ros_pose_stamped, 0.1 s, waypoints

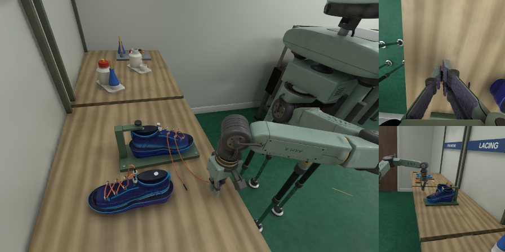R 679 122 50, 0 0 -100, 100 -6 0, 3. Base. Camera 960 341 577, -43 -64 -64, -87 48 10
pose: {position: {x: 0.6788, y: 0.1216, z: 0.0503}, orientation: {x: -0.728, y: -0.685, z: -0.001, w: 0.002}}
gripper: {position: 0.0027}
base: {forward: 0.0000, left: 0.0000, turn_left: 0.000}

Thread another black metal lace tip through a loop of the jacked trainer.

pose: {position: {x: 0.6764, y: 0.1277, z: 0.0203}, orientation: {x: -0.672, y: -0.740, z: -0.002, w: -0.002}}
gripper: {position: 0.0000}
base: {forward: -0.0003, left: 0.0003, turn_left: 0.000}
